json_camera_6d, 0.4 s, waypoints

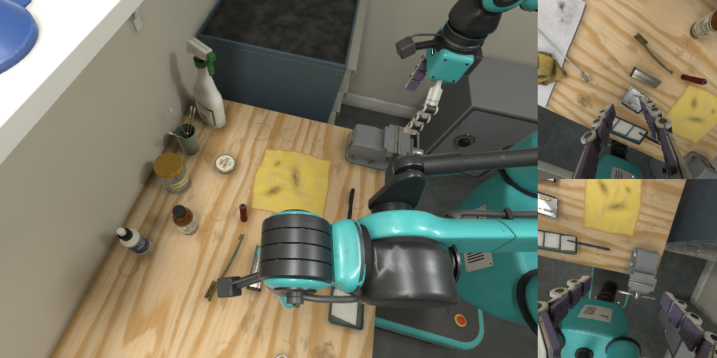R 303 -150 592, -4 47 88, 26 -85 47, 116. L 23 185 491, -1 45 89, -48 -79 39, 47. Camera 1498, 4 -47 -88
{"right": {"position": [0.303, -0.150, 0.592], "rotation": [-0.965, -0.247, 0.086, 0.259, -0.846, 0.467], "gripper": 0.116}, "left": {"position": [0.023, 0.185, 0.491], "rotation": [-0.879, 0.420, -0.224, -0.476, -0.788, 0.391], "gripper": 0.047}}

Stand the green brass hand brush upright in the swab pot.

{"right": {"position": [0.303, -0.150, 0.593], "rotation": [-0.965, -0.247, 0.086, 0.259, -0.846, 0.467], "gripper": 0.116}, "left": {"position": [-0.086, 0.216, 0.558], "rotation": [-0.562, 0.741, -0.366, -0.827, -0.515, 0.227], "gripper": 0.037}}
